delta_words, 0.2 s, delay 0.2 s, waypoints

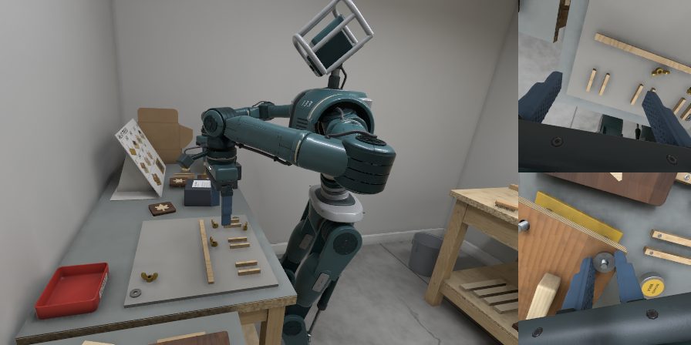R -233 405 1366, 0 100 1, -73 1 -69, 23. L -70 301 596, 2 100 0, -37 1 93, 92. Base. Camera 498, 2 32 95, 100 -7 0

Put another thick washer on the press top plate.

R near 1 tipleft 1 open 10 L right 0 tipaway 0 B500500500
